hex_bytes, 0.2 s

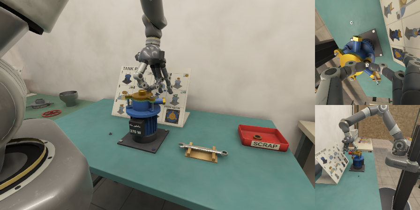R -37 170 624, -10 96 -24, 70 24 67, 6, tips 0 -17 158, 30 101 173, 0 12 159, -30 104 172. Camera 371, -1 36 93, 100 2 0

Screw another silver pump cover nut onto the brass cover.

7FD8017FF7EB7F8CF0FFF8008008008007EC8088008008008007C581E
